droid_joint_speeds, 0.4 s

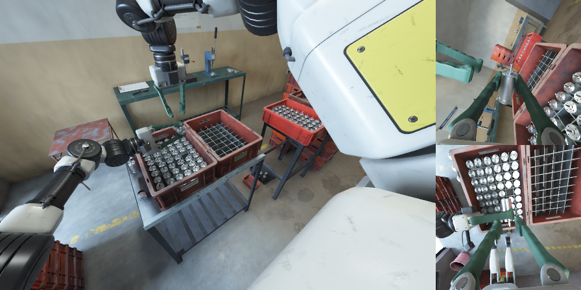R joints 153 3 -135 55 -76 52 134, 701 -200 371, 0 0 -100, 1 -100 0, 31. L joints 92 -6 -40 35 -58 28 -58, 701 -204 287, 1 -100 0, -25 -1 -97, 27. Torso joints 426. Camera 197 -48 650, 61 -42 -67, -57 -82 0

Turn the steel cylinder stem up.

[-0.01, 0.00, 0.00, 0.00, 0.00, 0.00, 0.00, 0.83, 0.07, -0.18, 0.61, -0.48, -0.41, -0.38, 1.47, 0.90, 0.002]
